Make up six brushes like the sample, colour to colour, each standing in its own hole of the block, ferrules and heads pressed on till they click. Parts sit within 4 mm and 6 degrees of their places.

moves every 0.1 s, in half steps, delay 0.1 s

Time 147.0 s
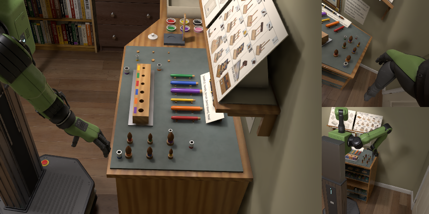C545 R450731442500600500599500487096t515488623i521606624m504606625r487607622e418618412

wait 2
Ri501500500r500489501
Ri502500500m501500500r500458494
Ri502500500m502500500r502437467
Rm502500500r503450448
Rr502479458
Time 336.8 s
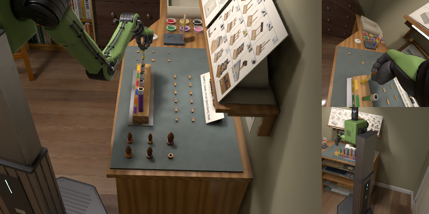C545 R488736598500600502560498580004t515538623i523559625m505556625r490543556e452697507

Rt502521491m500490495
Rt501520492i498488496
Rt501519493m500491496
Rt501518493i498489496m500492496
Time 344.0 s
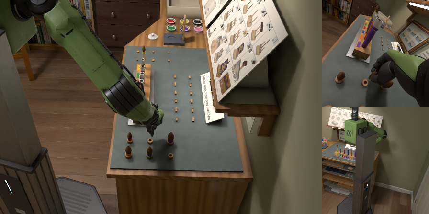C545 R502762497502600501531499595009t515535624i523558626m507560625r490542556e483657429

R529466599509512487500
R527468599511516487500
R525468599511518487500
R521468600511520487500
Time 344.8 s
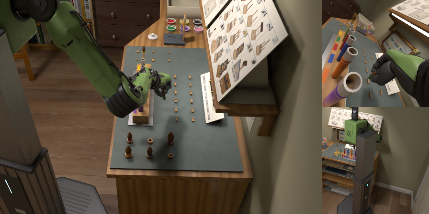C545 R511747539520597511551480583009t515535624i523558626m507560625r490542556e477678445

R469456598500516498500
R463454595498514502500
R459454591497512506500
R458452588497510508500
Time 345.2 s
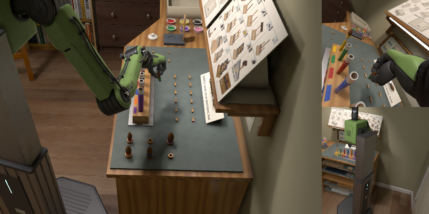C545 R504738559519598508560482578009t515535624i523558626m507560625r490542556e468692462

R456452586495508512500
R452454586495506514500
R448464582494502518500
R447478573492500517500
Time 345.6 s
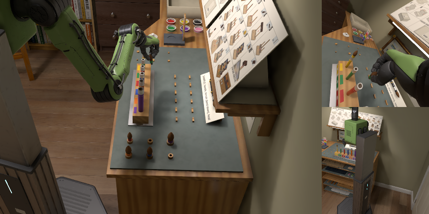C545 R494728577510599504565491575009t515535624i523558626m507560625r490542556e459699485

R461498549495500514500
R478514524497498508500
R491518505
R498512500
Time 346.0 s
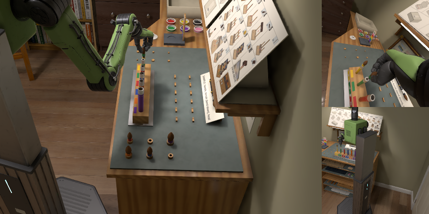C545 R488730584503600501565498576009t515535624i523558626m507560625r490542556e455699494

hold
R500502502500500500500
hold
R500500500
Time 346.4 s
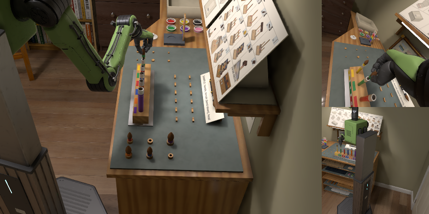C545 R488730584503600501564498576009t515535624i523558626m507560625r490542556e455699494

hold
R500500498502504502500
R500500500504508504500t500507498m499497499r500501499
R500502500504508504500
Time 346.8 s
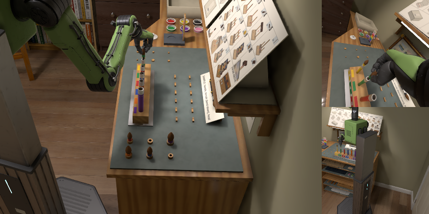C545 R488731583502600502566498575009t515535624i523558626m507560625r490542556e455700494

R502502500504508504500
R502502500502508504500
R500502500502508504500
R500506500
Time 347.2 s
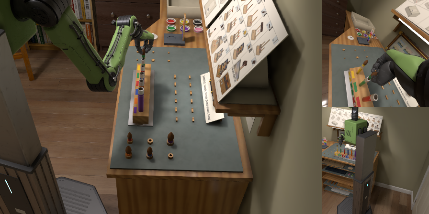C545 R488731584498600504571499571009t514535624i523558626m506560625r490543556e455699494

R500510500
R500510500500500500500
R498510500
hold
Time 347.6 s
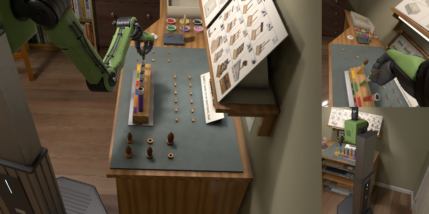C545 R488733584498600504571499570009t514535624i523558626m506560625r490543556e455700494

hold
Rt502509498i499494498
Rt502510497m500496498
R500506498500500500500t502514496i499492497m500494498
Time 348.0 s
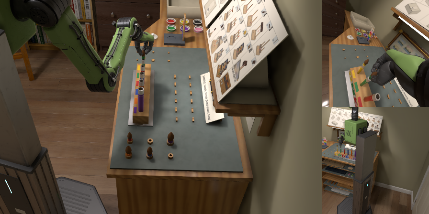C545 R488733584498600505571499570009t515535624i524558625m506560625r490543556e455700493

R500512498t503522491i498488495m500490496r500500501
R498518496500496498500t504526489i497486494m500488495
R494524497497486494500
R490528499493478491500m499487494
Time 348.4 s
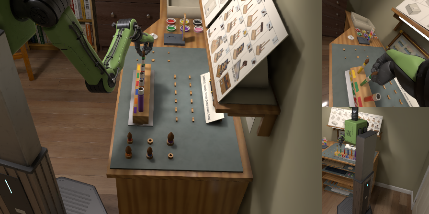C545 R487734584500600505568496573007t515537623i523557625m506560625r490543556e454700492

R496532498496494500500i498486494r500500499
R505534492503516510500
R511536487504528516500
R513536487504528516500
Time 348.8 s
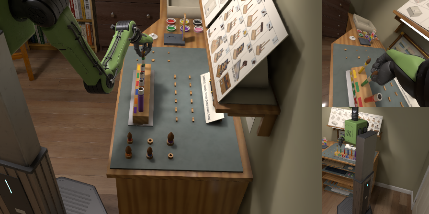C545 R487736583497600508572497570005t514538623i525556625m505560625r490543556e454700491

R505528494497508506500
R496528498491484493500
R490528501485470487500
R492528501487472489500
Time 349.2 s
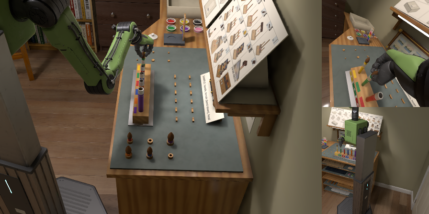C545 R487736583500600506567496574005t514538623i525556625m505560625r490543556e454700492

R500528498494494499500
R507526493501514510500
R507516493501518510500
R504504496t504523490i496488496
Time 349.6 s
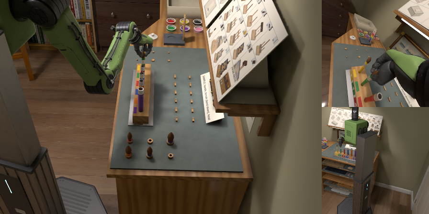C545 R487736583499600506569496572004t514539622i525556624m505561625r490543556e454700492

R504494500498504502500
R504486502498504502500
R500486502t503520492i496489495m501487494
R498490500t503515494i497491496m501489495
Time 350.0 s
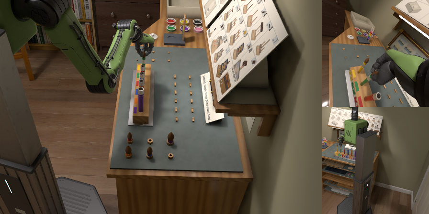C545 R488734583497600505571498570005t514539623i525556625m505561625r490543556e454700492

hold
hold
hold
R500506500
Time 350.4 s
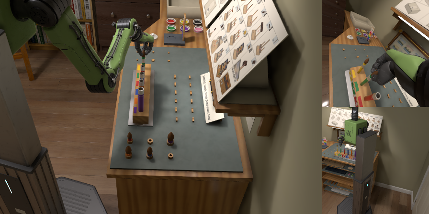C545 R488733583497600505571498570006t514538623i524557625m506561625r490543556e455700493

R500510500t502512496i498493498m500492497
R498510500500498500500t501504499i499498499m500497499
R498508502t500499500i500501500m500501500
Rt500498500i500502500m500502500
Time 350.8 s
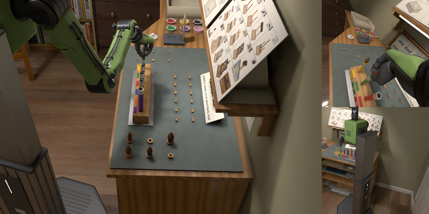C545 R488735583498600505570498571008t514537623i525558625m505562626r490543556e454700492

R500498500t500497500i500503500m500503500
R502472498500500498500t500496500i500504500m500504500
R507446491501500494500t501496500i500506500m500504500r500499502
R522444462503500486500t501491501i499509500m501505500r500498506
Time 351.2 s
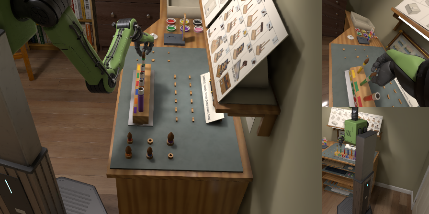C545 R488730583500600505570497571017t514533623i525563625m505566626r490543556e456699492

R537466427506496478500r500497507
R543496406508492475500t500494501r500498506
R542520397506488478500r500499505
R538534397504486482500r500500503
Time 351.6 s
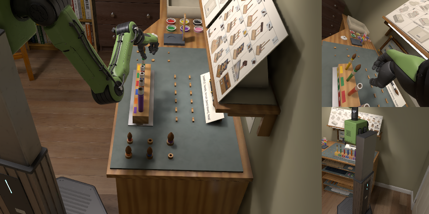C545 R497727565515598510565482574030t515525624i524570625m506570626r490540564e465695469

R535540401501482486500
R533544403501480492500
R531546400496476498500
R526546398494474503500
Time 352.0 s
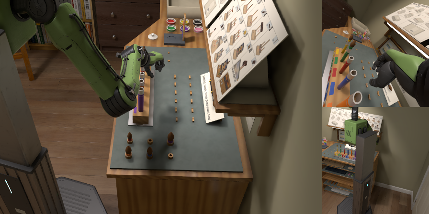C545 R504736544520597513552478583030t515524624i524570625m506570626r490540566e479677445

R519548399491472507500
R505548400487472511500
R491548401487472513500
R477546401487472513500
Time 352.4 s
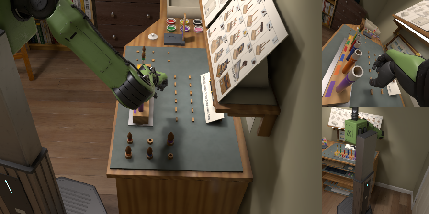C545 R505745526512599509537487592030t515524624i524570625m506570626r490540566e487661438

R467542403487472513500
R452536407489472511500
R440532410491474509500
R427530417493478507500
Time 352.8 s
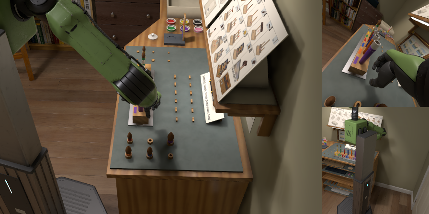C545 R495755503502600502517498599030t515524624i524570625m506570626r490540566e487652431

R425526425496484504500
R433524442498492502500
R446520459
R466516477500502500500
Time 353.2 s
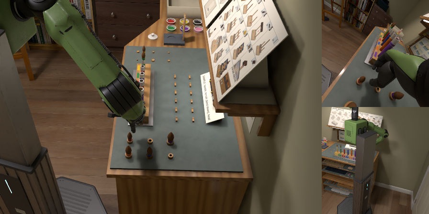C545 R481760491500600500509500600030t515524624i524570625m506570626r490540566e478654422

R483510488
R494504497500502500500
R498502500
hold
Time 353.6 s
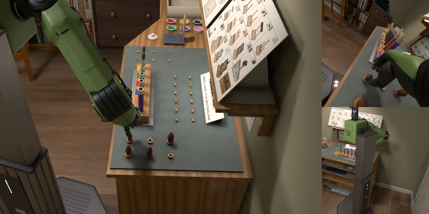C545 R478762489500600500510500599030t515524624i524570625m506570626r490540566e474656421

hold
R500506500500510502500
R500516502498518502500
R500524502498522502500
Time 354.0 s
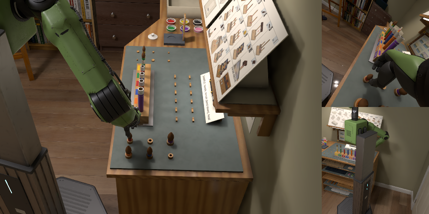C545 R478763489499600500515500599030t515524624i524570625m506570626r490540566e474657420

R500528502498520500500t500501500m500499500
R500526502500518500500t501505499i500498500m500497499
R500522500500512500500t500502500i500497500
R500512500500506500500t501504499m500497499
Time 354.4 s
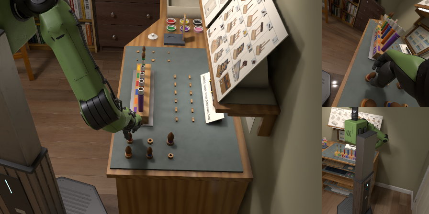C545 R478769490499600500529501596025t515527624i524568625m506568625r490540566e465665420

Rt500499500i500499500m500501500
R500500502m500500501
Rt500501501i500496500m500497501
Rt500509500i500495500m500489500
Rt500509500i500495500m500494500
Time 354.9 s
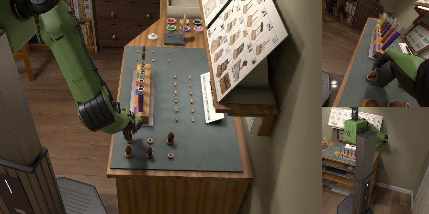C545 R478769490499600499530501595018t515530624i524564625m506563626r490540566e465665420

R500500500t500505500i500495500m500494500
Rt500498500i500495500m500499499
Rt500504498i499498499m500496498
Rt501510497i499498499m500495498r500501498
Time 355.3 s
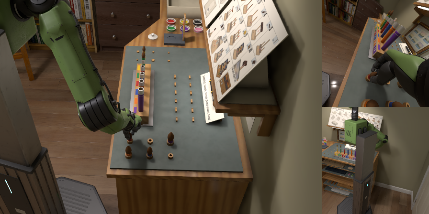C545 R478769490499600499530501595013t515532624i524559626m506560625r490540566e465665420

Rt501511497r500500497
Rr500500497
Rt500508498i500497499r500500497
Rr500500497
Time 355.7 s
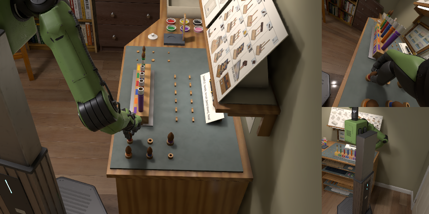C545 R478769490499600499530501595011t516534624i524561625m507560626r490540562e465665420

hold
Rr500501497
R500496500
R500482500500492500500
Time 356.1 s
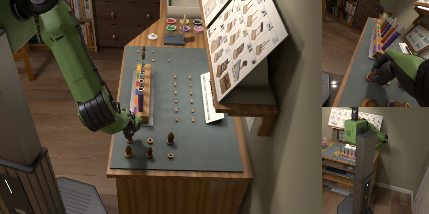C545 R479769490499600499530501595011t516534624i524560625m507560626r490541559e465665420

R504466504500484500500r500501498
R524456520498486500500
R546454542
R563454560498506498500
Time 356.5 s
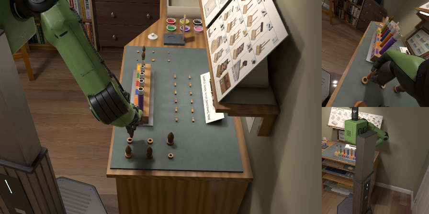C545 R483761494499600498522502598011t516534624i524560625m507560626r490542557e477657423

R570456571498514496500
R567456575501520494500
R561454576503522490500
R549450581505522488500
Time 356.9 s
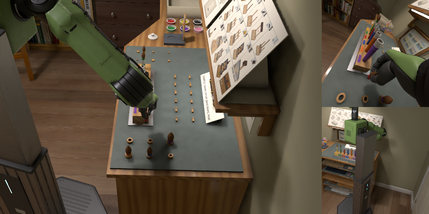C545 R498751509503600498534501594011t516534624i524560625m507560626r490542556e489652434

R538446586509524487500
R526442589511524485500
R514442588512524483500m499494498r500501499
R498442590513526485500
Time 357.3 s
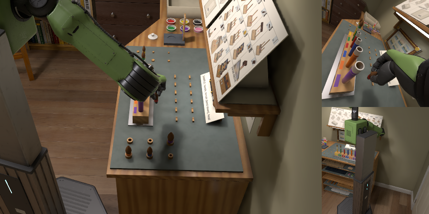C545 R505739527513599504549490586011t516534624i524560625m506560626r490543556e490657439

R483446593513526489500
R469452596509524495500t500510497i499496499m500494497
R463456597506522501500t500508498i499497499m500495498
R459458599501520506500
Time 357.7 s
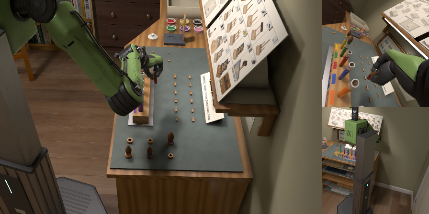C545 R500729546518598508564482575011t516534624i524560625m506559626r490543556e476682449

R459462595499518512500
R455478590496514518500
R456494580494510522500
R467510553495504516500
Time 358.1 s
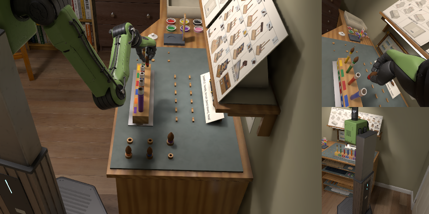C545 R491724563509599505572490569011t515534624i523560625m506559626r490543556e465695469

R481520526497498508500
R493520505
R500512498
R502506498500500500500
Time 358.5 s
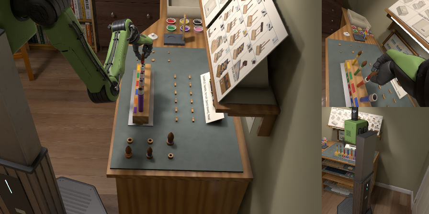C545 R488728568503600503572496569011t515534624i523560625m506559626r490543556e458699479

hold
hold
R498500500
hold
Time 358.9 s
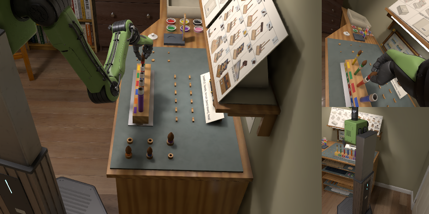C545 R488728569503600502572496569011t515534624i523560625m506559626r490543556e458699479

hold
hold
Rt499508497
hold
hold
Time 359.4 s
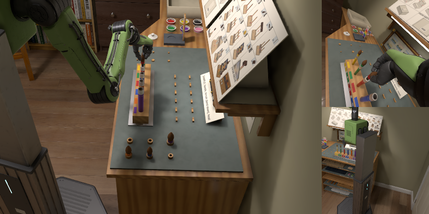C545 R488728568503600502572496569011t515534624i523560625m506559626r490543556e458699479

hold
R500500500498502502500
R500502502494502501500
R500508502
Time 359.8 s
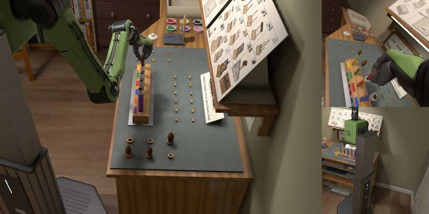C545 R488728568502600501573497569011t515534624i523560625m506559626r490543556e458699480

R500512502
R500512500500498500500
R500510498
hold
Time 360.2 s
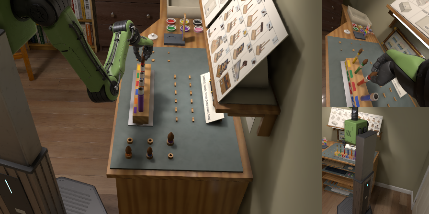C545 R488730569502600500572499569011t515534624i523560625m506559626r490543556e458699480

R500504500
Rt500510497m500494497
Rt500511497i500496499m500493497
R500504500t500515495i499494498m500492496
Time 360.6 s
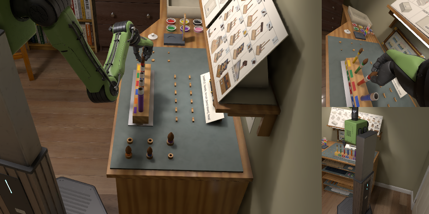C545 R488730569502600500572498569011t515534624i523560625m506559626r490543556e458699480

R498510498498496500500t502524491i498490496m499487494r500500501
R496518498498490498500t502527488i498488495m499485492
R492524499495480493500t503527488
R492530501491476491500
